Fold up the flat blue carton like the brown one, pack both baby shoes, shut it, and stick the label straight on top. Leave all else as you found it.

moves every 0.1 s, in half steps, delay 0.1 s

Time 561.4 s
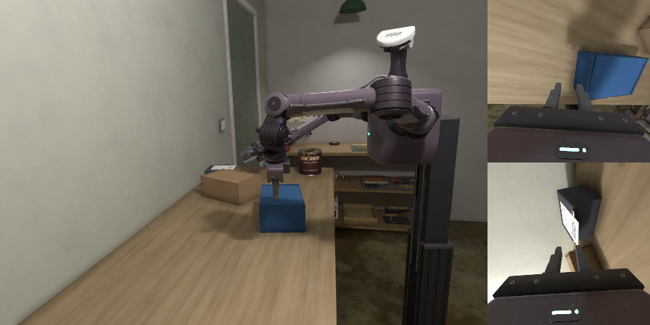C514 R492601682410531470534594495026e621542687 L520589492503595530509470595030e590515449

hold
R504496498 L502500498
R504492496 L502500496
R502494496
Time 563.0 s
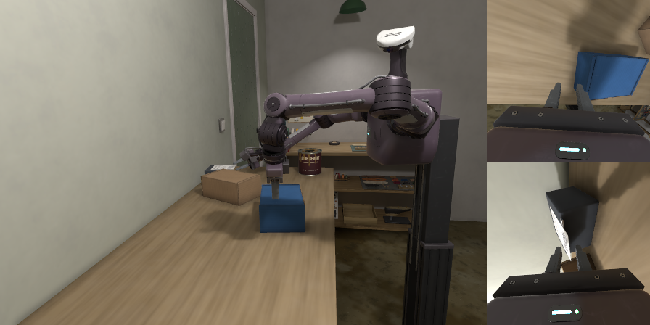C514 R479611680409531472534594494026e607551679 L520589491503595530509470595030e590515449

R490500497
hold
hold
R504494500500500500474
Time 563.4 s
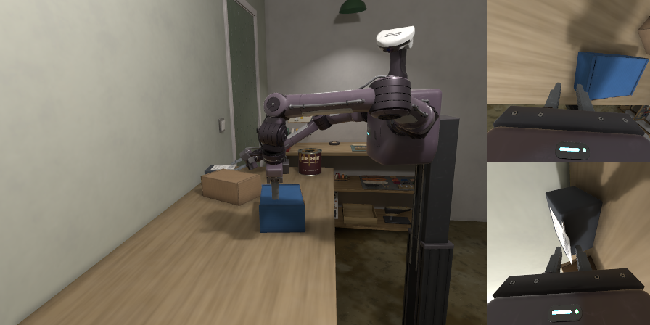C514 R478612680409531472534594494026e606552678 L519589491503595530509470595030e590515449

hold
hold
hold
hold
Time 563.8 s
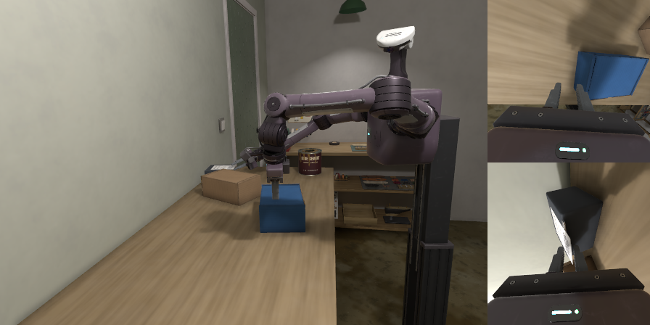C514 R478611680409531472534594494005e606551678 L520589491503595530509470595030e590515449

hold
hold
hold
hold
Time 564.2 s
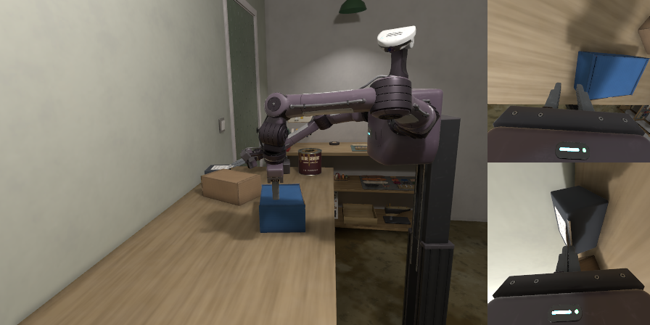C514 R477609680409529472532595495000e606552678 L520589491503595530509470595030e590515450

hold
R502502500 L502498500
R500488500
R500476500
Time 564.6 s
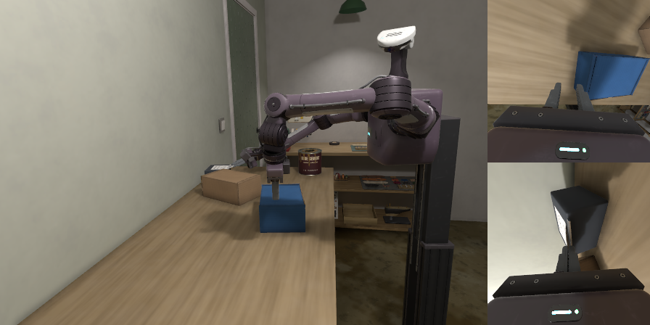C514 R477609680409531472533594495000e606550678 L520589491503595530509470595030e590515450

R498464500
R498456500
R502448498e498470504
R502440498
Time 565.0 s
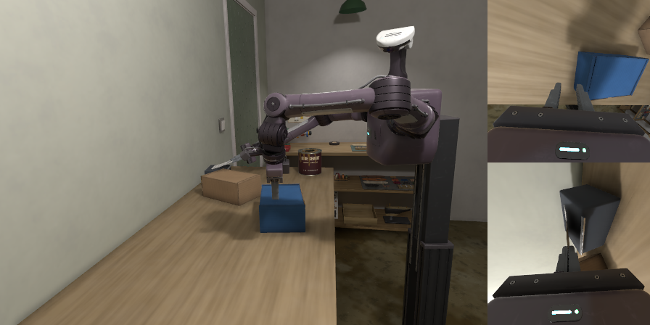C514 R476601680409531472534594494000e607547680 L520589491503595530509470595030e590515449

R504432498
R521424494
R543420485
R554438456
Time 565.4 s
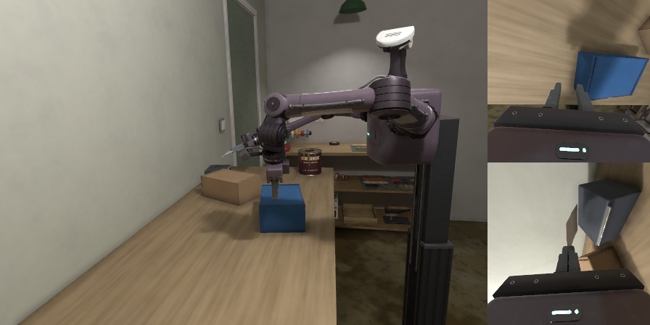C514 R480584678409531472534594494000e617536685 L519589491503595530509470595030e590515449

R552462426
R545478409500498500500
R540490403
R538494403500498500500
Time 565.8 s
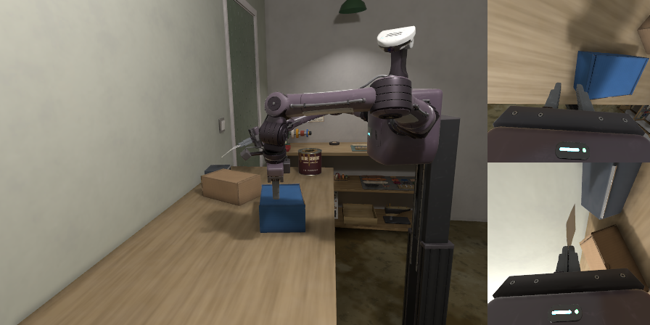C514 R491579660409531471534594495000e627535689 L520589491503595530509470595030e590515449

R540494405e506496499
R540494405e500494500
R542494405500498500500e494500499
R542494405e490498497
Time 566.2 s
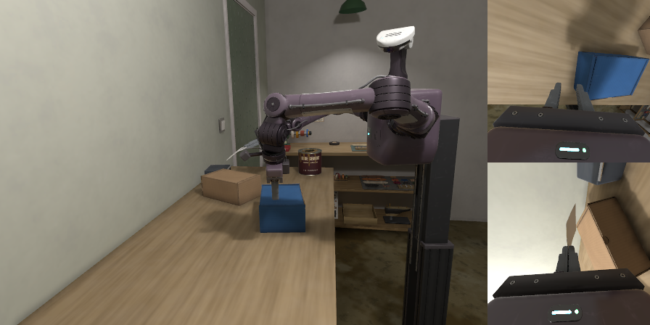C514 R498578641410531471534594495000e629534689 L520589491503595530509470595030e590515449

R540494405500498500500e486496498
R540494405e477498494
R540496405500498500500e467496489
R540494405e461496488
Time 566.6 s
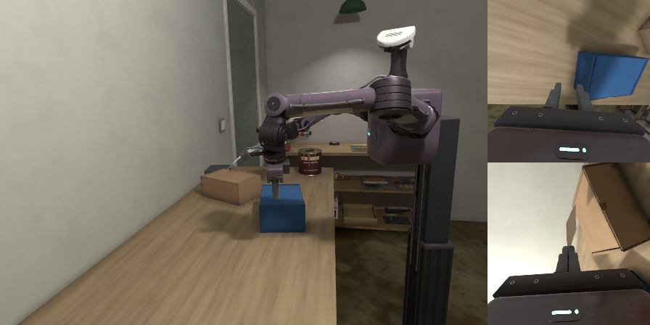C514 R506577620410531470534594495000e627534689 L520589491503595530509470595030e590515449

R540494405498498500500e456496485
R542498405e448494481 Le495498507
R542500407500498502500e441496474
R540502407e434498469
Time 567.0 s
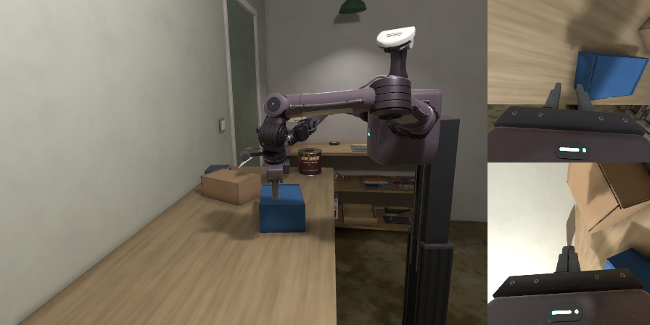C514 R515576599410531469534594495000e618533686 L519589491503595530509470595030e590515450

R540506407500498500500e430502461
R540506407e424498452
R540508407500498500500
R540510407
